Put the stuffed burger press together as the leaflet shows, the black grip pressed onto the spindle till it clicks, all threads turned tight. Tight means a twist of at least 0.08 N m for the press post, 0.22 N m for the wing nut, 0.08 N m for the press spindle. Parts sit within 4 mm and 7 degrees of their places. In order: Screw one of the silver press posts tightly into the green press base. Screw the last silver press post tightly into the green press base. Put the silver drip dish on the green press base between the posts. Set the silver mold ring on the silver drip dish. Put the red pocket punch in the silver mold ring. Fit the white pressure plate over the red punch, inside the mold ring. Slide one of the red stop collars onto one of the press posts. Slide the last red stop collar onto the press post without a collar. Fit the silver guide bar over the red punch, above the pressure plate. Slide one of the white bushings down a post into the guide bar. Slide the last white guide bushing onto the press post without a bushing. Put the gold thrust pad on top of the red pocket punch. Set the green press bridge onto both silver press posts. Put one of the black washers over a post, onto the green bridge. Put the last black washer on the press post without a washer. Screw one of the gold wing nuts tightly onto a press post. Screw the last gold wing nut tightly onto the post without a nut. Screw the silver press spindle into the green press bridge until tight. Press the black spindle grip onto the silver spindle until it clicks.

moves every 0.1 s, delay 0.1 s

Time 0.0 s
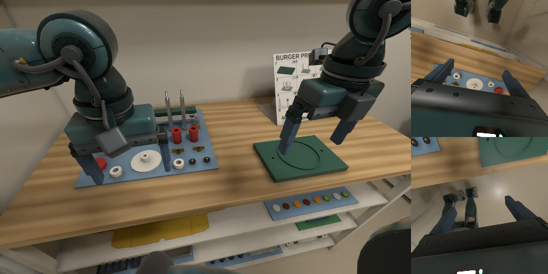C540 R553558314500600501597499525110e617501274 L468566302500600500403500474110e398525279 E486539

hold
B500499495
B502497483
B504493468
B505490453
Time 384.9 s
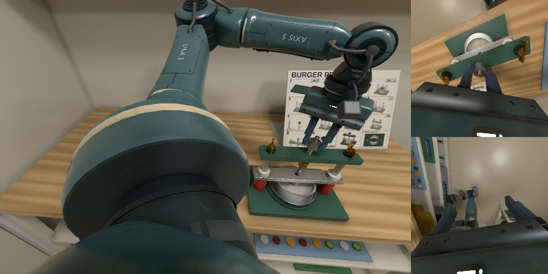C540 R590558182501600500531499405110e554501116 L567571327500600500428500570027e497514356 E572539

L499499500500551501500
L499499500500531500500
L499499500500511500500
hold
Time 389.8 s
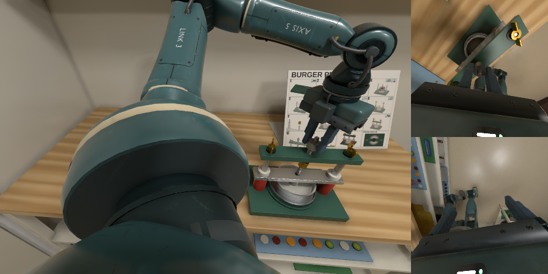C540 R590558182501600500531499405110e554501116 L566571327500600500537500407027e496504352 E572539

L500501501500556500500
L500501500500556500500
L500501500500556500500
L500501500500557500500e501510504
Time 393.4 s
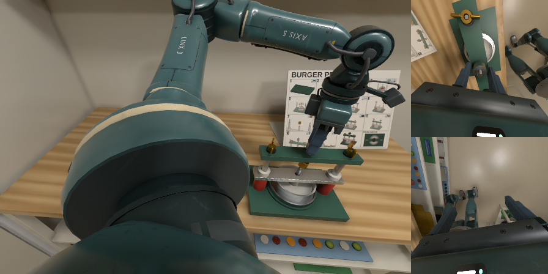C540 R590558182501600500531499405110e554501116 L566572327500600499460499409038e496508354 E572539

L500500500501444500500
L500500500500444500500
L500500499500444500500e500490495
L500500500500444500500
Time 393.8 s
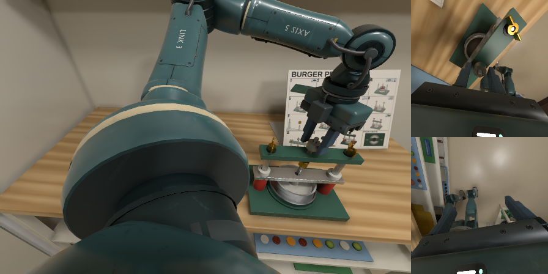C540 R590558182501600500531499405110e554501116 L566572327501600500544500410038e496504352 E572539

L501500500500443500500
L501500499500444500500e502487492
L500499500500443500500
L500500500500443500500
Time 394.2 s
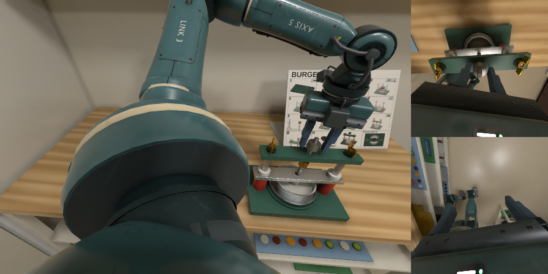C540 R590558182501600500531499405110e554501116 L566572327501600500597499475038e497499349 E572539

L500500500500443500500e504485488
L501500500500448500462
L500500500500467500500
hold
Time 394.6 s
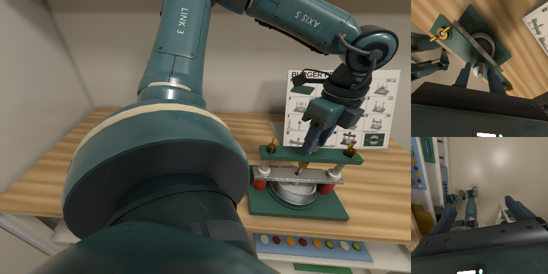C540 R590558182501600500531499405110e554501116 L566572327500600501583499555037e498492344 E572539

hold
L500500500500504501500
L499500500500524501500
L499500500500546500500e497516513
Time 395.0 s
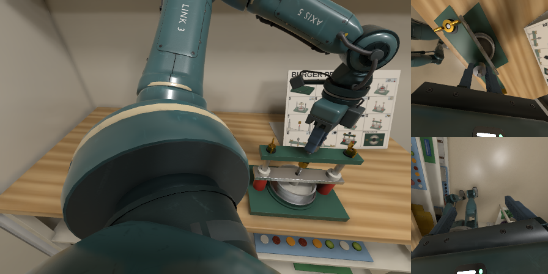C540 R590558182501600500531499405110e554501116 L567572327500600501578500562027e498491343 E572539

L499500500500555500500
L499500500500556500500
L499500500500556500500
L499500500500556500500e498515510
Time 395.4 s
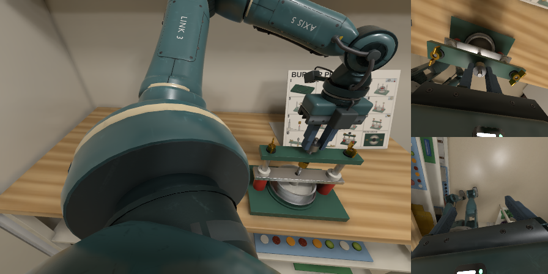C540 R590558182501600500531499405110e554501116 L566572327500600501599500489027e497498348 E572539

L500500500500556500500
L500500500500557500500
L500500500500557500500e499513507
L500500500500557500500
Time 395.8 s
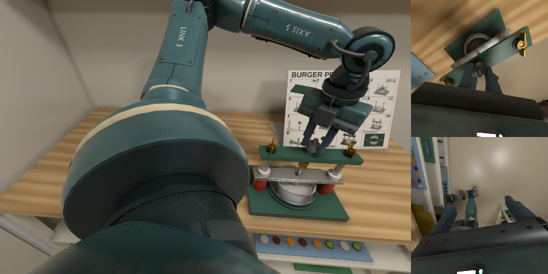C540 R590558182501600500531499405110e554501116 L566573327501600500557500418027e496503352 E572539

L500500501500557500500
L500500500500556500500
L500500500500557500500e501511505
L500500500500557500500
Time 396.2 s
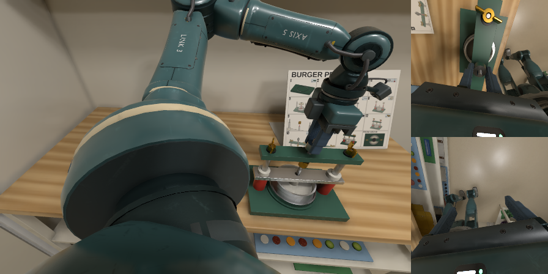C540 R590558182501600500531499405110e554501116 L566573327500600500475500403027e496508354 E572539

L500500500500556500500
L500500500500556500500
L500500500500557500500
L500500500500556500500e502508503
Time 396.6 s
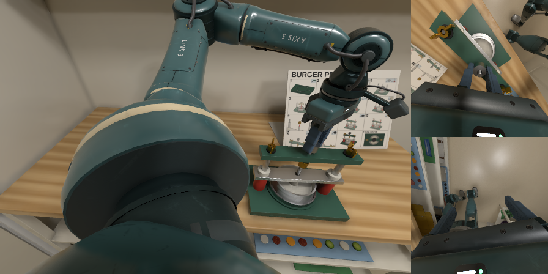C540 R590558182501600500531499405110e554501116 L566573327500600499410500457027e497511356 E572539

L500500500500557500500
L500500500500557500500
L500500499500556500500
L500500499500557500500e501506502
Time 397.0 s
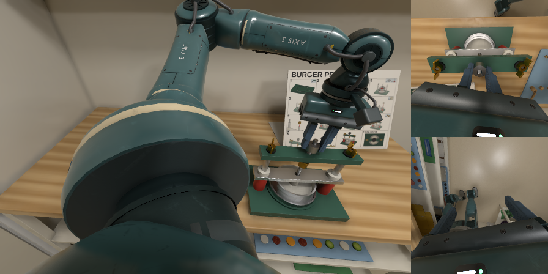C540 R590558182501600500531499405110e554501116 L566573327499600499409500541027e497514356 E572539

L500500500500557500500
L500500500500552500500
L500500500500533500500
L499500500500511500500
